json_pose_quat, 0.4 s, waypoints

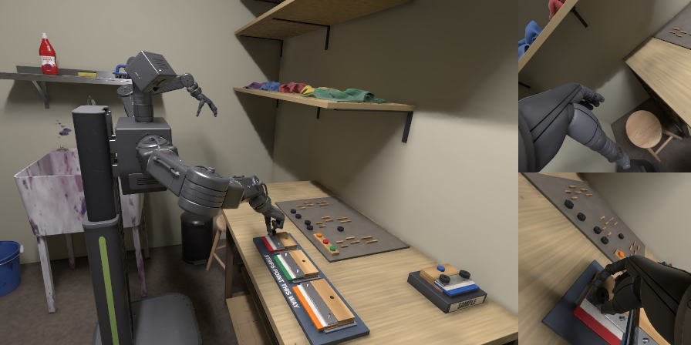R 441 -297 58, 0 0 -100, 100 -2 0, 5, tips -3 27 104, 27 52 105, 5 37 59, -8 35 53, -18 33 48. L 378 449 372, 0 0 -100, -100 0 0, 81, tips 13 10 103, 18 -89 104, 3 -90 105, -11 -90 102, -24 -88 86. Base. Camera 27 -1065 559, 39 87 -31, 92 -40 6
{"right": {"position": [0.441, -0.297, 0.058], "rotation": [0.000, -0.716, -0.698, 0.000], "gripper": 0.005, "thumb": [-0.003, 0.027, 0.104], "index": [0.027, 0.052, 0.105], "middle": [0.005, 0.037, 0.059], "ring": [-0.008, 0.035, 0.053], "little": [-0.018, 0.033, 0.048]}, "left": {"position": [0.378, 0.449, 0.372], "rotation": [0.001, 0.707, -0.707, 0.000], "gripper": 0.081, "thumb": [0.013, 0.010, 0.103], "index": [0.018, -0.089, 0.104], "middle": [0.003, -0.090, 0.105], "ring": [-0.011, -0.090, 0.102], "little": [-0.024, -0.088, 0.086]}, "base": [0.000, 0.000, 0.000]}

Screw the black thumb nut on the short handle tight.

{"right": {"gripper": 0.000, "thumb": [0.011, 0.038, 0.103], "index": [0.019, 0.040, 0.102]}, "left": {"position": [0.378, 0.448, 0.372]}}
